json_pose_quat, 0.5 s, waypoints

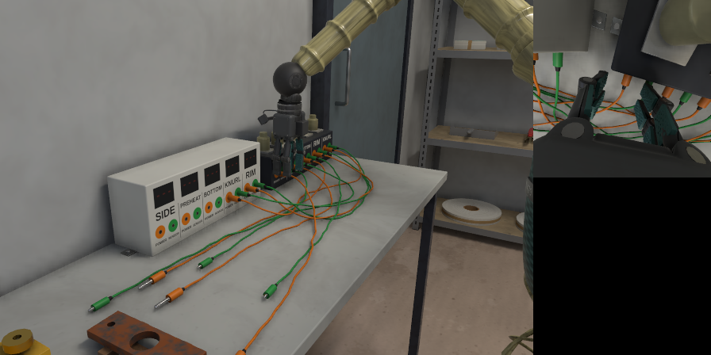R 694 -346 71, 1 -1 -100, -28 -96 1, 56. Camera 423 799 433, 26 -91 -32, -96 -28 -1
{"arm": {"position": [0.694, -0.346, 0.071], "rotation": [0.004, 0.990, -0.143, 0.006], "gripper": 0.056}}

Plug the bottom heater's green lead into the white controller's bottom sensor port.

{"arm": {"position": [0.662, -0.203, 0.090], "rotation": [0.002, 0.996, 0.084, 0.005]}}
